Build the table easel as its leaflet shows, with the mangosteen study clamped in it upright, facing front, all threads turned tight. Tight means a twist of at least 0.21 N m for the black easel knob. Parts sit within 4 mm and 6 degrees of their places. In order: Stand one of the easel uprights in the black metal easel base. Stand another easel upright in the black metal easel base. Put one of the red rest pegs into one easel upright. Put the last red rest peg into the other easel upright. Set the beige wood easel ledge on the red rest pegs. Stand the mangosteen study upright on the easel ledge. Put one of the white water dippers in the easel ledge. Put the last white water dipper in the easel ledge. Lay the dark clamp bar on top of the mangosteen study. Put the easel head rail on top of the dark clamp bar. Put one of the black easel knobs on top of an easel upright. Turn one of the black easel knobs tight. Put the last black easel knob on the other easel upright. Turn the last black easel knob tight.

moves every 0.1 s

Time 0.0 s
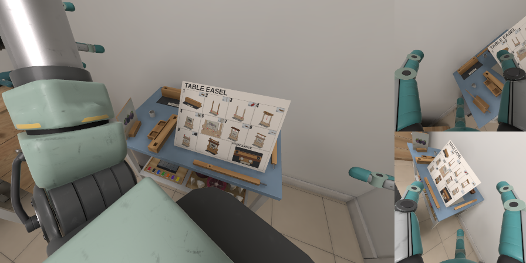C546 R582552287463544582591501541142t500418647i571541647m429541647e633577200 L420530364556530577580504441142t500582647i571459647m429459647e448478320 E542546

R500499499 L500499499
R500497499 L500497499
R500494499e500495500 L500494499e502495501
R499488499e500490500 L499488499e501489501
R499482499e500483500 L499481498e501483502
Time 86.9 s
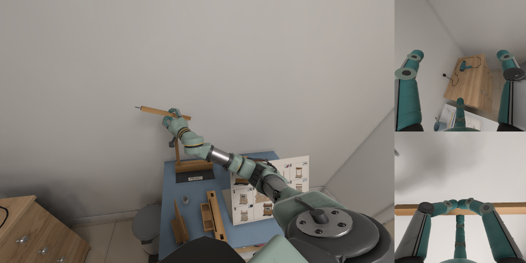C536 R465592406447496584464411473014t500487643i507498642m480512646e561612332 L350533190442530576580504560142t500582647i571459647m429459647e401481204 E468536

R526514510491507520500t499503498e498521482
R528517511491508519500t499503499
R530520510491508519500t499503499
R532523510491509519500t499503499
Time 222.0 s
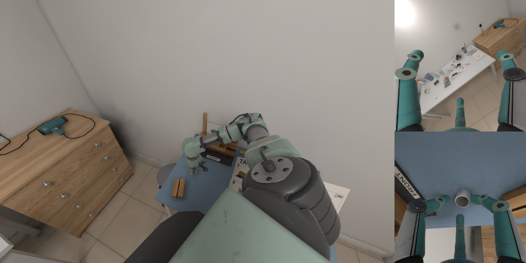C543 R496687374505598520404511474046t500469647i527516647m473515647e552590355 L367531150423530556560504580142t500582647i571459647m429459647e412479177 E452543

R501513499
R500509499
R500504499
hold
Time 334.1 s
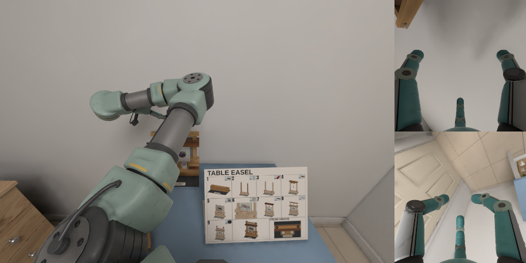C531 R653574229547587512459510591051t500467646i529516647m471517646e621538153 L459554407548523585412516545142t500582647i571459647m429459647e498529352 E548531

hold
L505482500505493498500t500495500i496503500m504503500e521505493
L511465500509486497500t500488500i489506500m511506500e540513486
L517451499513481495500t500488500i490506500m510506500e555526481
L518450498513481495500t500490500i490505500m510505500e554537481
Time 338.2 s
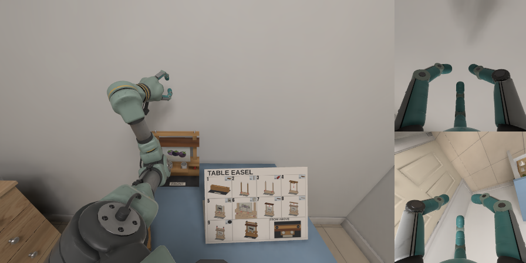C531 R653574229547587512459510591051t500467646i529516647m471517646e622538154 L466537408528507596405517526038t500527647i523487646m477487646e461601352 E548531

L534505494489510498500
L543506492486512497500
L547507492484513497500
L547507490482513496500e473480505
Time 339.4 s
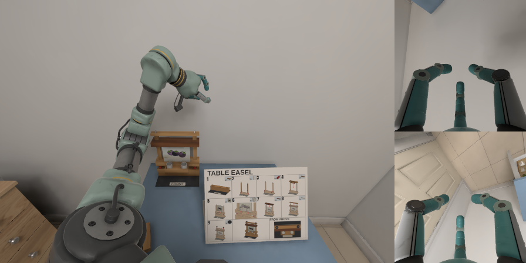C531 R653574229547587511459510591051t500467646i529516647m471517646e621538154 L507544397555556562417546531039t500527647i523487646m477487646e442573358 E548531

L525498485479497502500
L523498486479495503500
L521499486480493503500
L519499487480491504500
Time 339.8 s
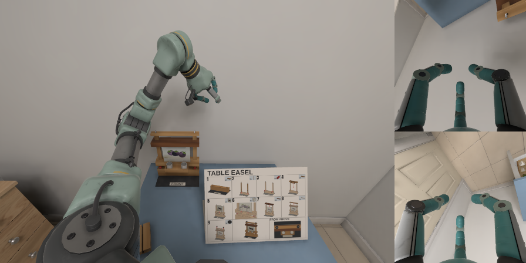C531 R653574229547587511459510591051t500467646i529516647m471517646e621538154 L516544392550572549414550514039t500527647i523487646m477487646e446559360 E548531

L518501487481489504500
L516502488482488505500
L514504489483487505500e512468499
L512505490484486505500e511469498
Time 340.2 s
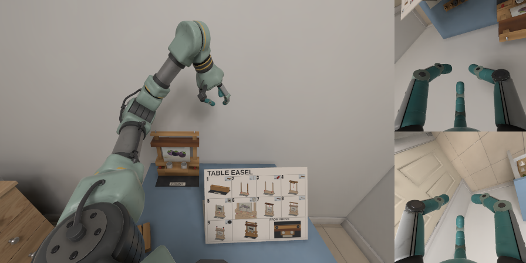C531 R653574229547587511459510591051t500467646i529516647m471517646e621538153 L521546388539584538411545492039t500527647i523487646m477487646e451548360 E548531

L511507491485484504500e509471497
L510510492486484504500e512477498
L510512493487483504500
L510514494488483504500
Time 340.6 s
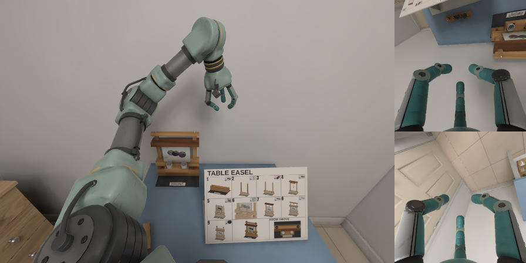C531 R653574229547587512459510591051t500467646i529516647m471517646e621538153 L525550385528591529413537468039t500527647i523487646m477487646e454539359 E548531

L509516495489482504500
L509519496489481504500
L508521496490480504500
L507523497491480503500
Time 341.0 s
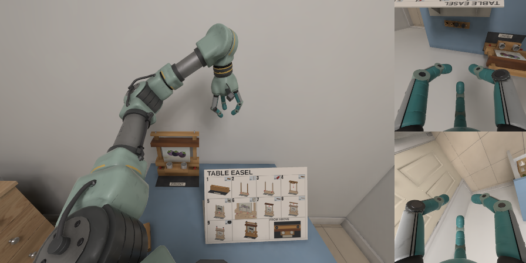C531 R653574229547588512459510591051t500467646i529516647m471517646e621538153 L528557384518596521421527445039t500527647i523487646m477487646e458536359 E548531

L507526498492480503500
L506529499492479502500
L506531499493479502500
L506533500493479502500
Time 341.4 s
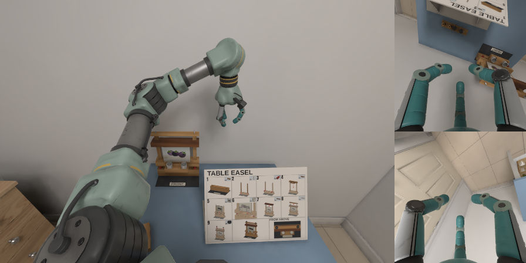C531 R653574229547587512459510591051t500467646i529516647m471517646e621538153 L530567383511598516437519425039t500527647i523487646m477487646e461537360 E548531

L506535500494479502500
L506539500495478501500
L506541500496478501500
L507544501496477501500e512523504
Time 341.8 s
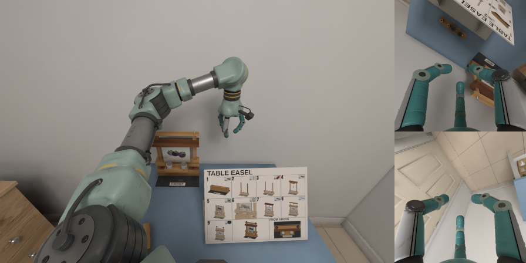C531 R653574229547587512459510591051t500467646i529516647m471517646e621538153 L533580384505599511458512410039t500527647i523487646m477487646e464542361 E548531

L507546501496477501500
L507549501496477500500
L507550501497478500500e511530503
L507552500497478500500e511530502
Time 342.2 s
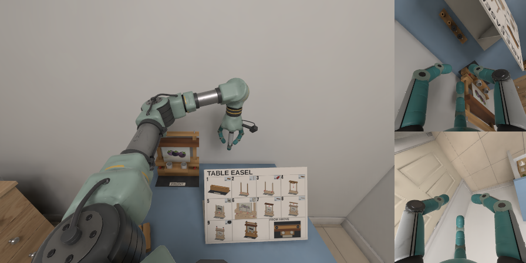C531 R653574229547587512459510591051t500467646i529516647m471517646e621538153 L535597384501600507484507402039t500527647i523487646m477487646e467550362 E548531

L507554499498478500500
L507556499498477500500
L508558498498477500500
L509560497498478499500
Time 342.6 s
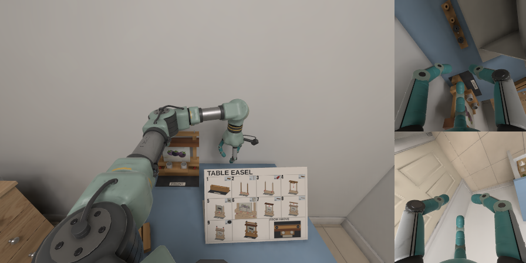C531 R653574229547587512459510591051t500467646i529516647m471517646e621538153 L538616384499600504511504401039t500527647i523487646m477487646e470559362 E548531

L509562496498479499500
L508563496498480499500
L507563494498481499500
L506560494499483499500
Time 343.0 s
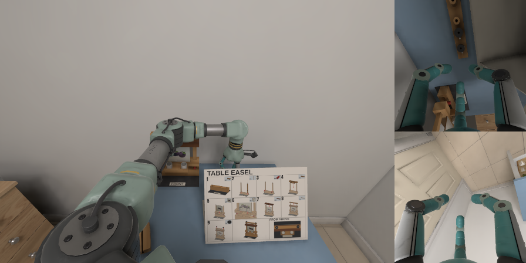C531 R653574229547587512459510591051t500467646i529516647m471517646e621538153 L541638383499600501535501406039t500527647i523487646m477487646e475570361 E548531

L505555494499486499500
L504542495500489499500
L502529496500493499500
L501514498500496499500
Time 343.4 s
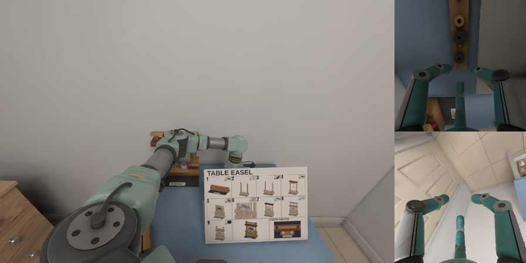C531 R653574229547588512459510591051t500467646i529516647m471517646e621538153 L543654381499600500548500412039t500527647i523487646m477487646e478579359 E548531

L500505499
hold
hold
hold
L499501499500504500500
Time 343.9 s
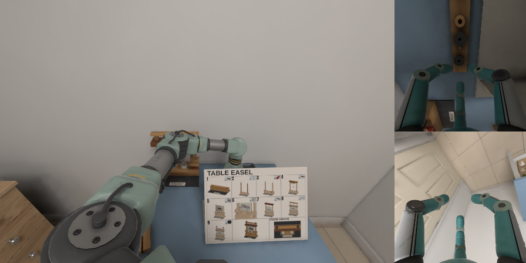C531 R653574229547587512459510591051t500467646i529516647m471517646e621538153 L544656381500600500549500413039t500527647i523487646m477487646e478580359 E548531

L500503500500508500500
L501505500500514500500
L503507500500519500500
L503508500500522500500
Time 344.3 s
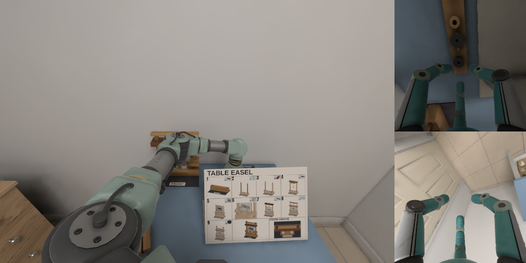C531 R653574229547587512459510591051t500467646i529516647m471517646e621538153 L544658381500600500537500407039t500527647i523487646m477487646e479581359 E548531

L503509500500523500500
L503509500500523499500
L503509500500522499500
L502509501501521499500
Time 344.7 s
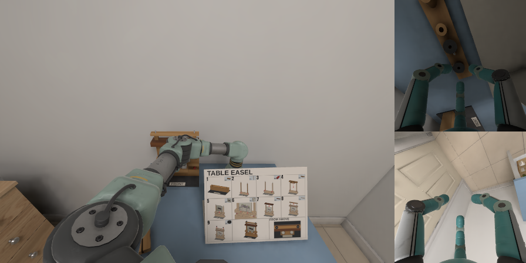C531 R653574229547588512459510591051t500467646i529516647m471517646e621538153 L546661381500600500510499401039t500527647i523487646m477487646e481584357 E548531

L502509500501519500500
L501511500500513500500
L501511500500507500500
L500511500
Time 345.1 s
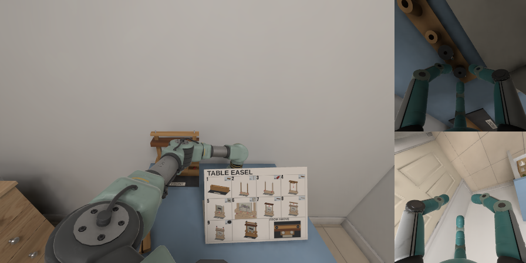C531 R653574229547587512459510591051t500467646i529516647m471517646e621538153 L546665382500600500493500400039t500527647i523487646m477487646e483587356 E548531

L499508499
L498505499
hold
hold
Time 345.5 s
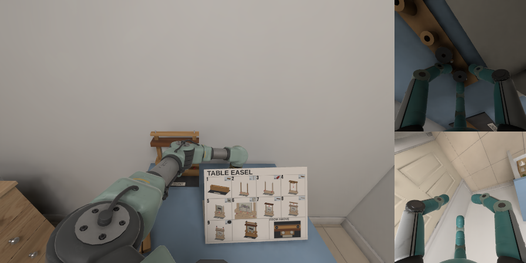C531 R653574229547588512459510591051t500467646i529516647m471517646e621538153 L546668382500600500492500400039t500527647i523487646m477487646e483588356 E548531

Lt500495500i497502500m503502500
Li496502500m504502500
Lt500494500i496502500
Lt500495500i496502500m504502500
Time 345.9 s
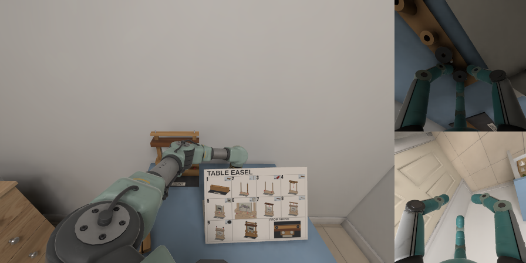C531 R653574229547587512459510591051t500467646i529516647m471517646e621538153 L546668382500600500492500400031t500523647i520488646m480488646e483588356 E548531

Lt500495500i496502500m504502500
Lt500495500i496502500m504502500
Lt500500499i496503500m504502500
Lt500497499i498502499m502501499
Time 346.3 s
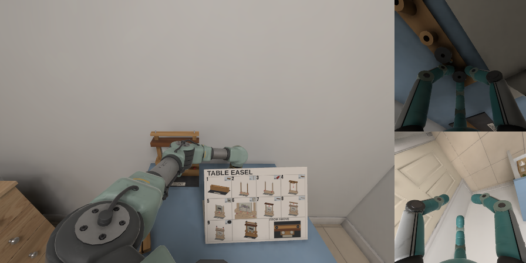C531 R653574229547587512459510591051t500467646i529516647m471517646e621538153 L546668382500600500492500400024t500519647i518489647m482490647e483588356 E548531

Lt500494497i494504497m506504497
Lt500490496i490506494m510506494
Li489506494m511506494
Lm510506495
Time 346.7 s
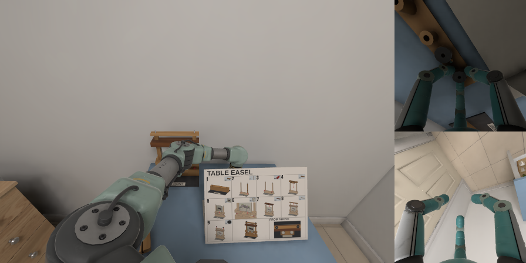C531 R653574229547588512459510591051t500467646i529516647m471517646e621538153 L546668382500600500492500400022t500518646i517490646m483491646e483588356 E548531

L499498499
L499496499
L499493500
L499486500
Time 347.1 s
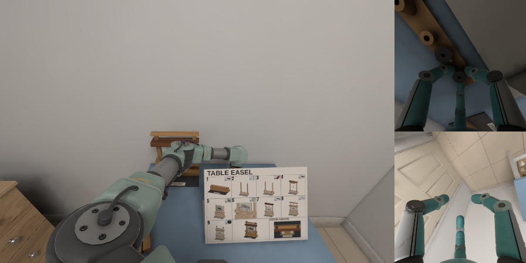C531 R653574229547588512459510591051t500467646i529516647m471517646e621538153 L546667382500600500492500400022t500518646i517490646m483491646e483588356 E548531

L499481500
L499479499
L499481499
L499487499
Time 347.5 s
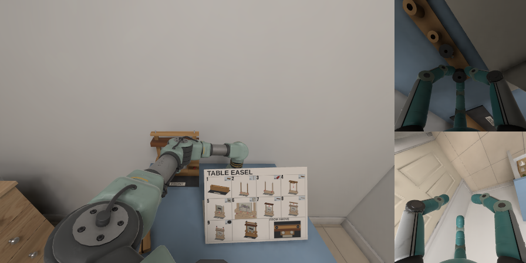C531 R653574229547587512459510591051t500467646i529516647m471517646e621538153 L546661382500600500492500400022t500518646i517490646m483491646e482585357 E548531

hold
hold
hold
L498492500
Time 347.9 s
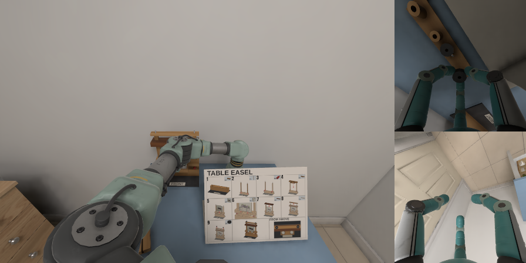C531 R653574229547588512459510591051t500467646i529516647m471517646e621538153 L546660382500600500492500400022t500518646i517490646m483491646e482584357 E548531

L496485500
L493471501
L489460502
L486448504500499500500
